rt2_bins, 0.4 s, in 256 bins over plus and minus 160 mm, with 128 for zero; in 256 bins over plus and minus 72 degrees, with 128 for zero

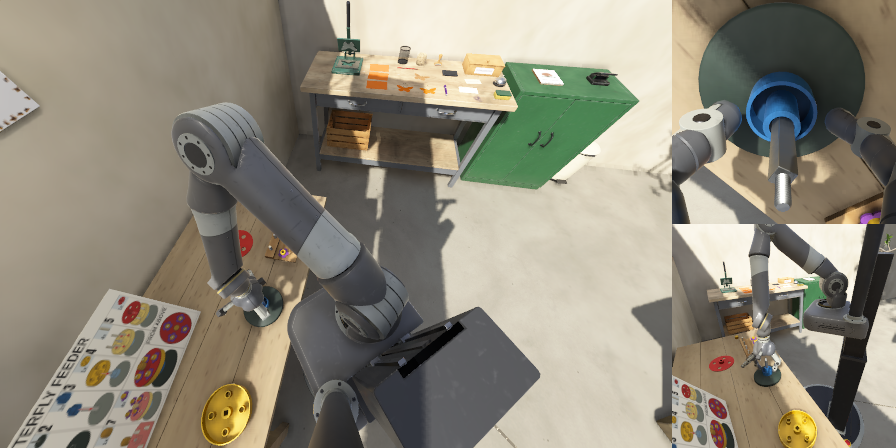R 324 264 70, 1 0 -100, 99 16 1, 63, tips 0 -44 176, 30 124 158, 0 42 178, -30 124 158. Base. Camera 0 121 942, 46 -28 -85, -52 -85 0

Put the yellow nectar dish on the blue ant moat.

0 126 129 184 128 128 128 149 128 128 128 128 129 127 128 128 128 128 130 127 128 128 128
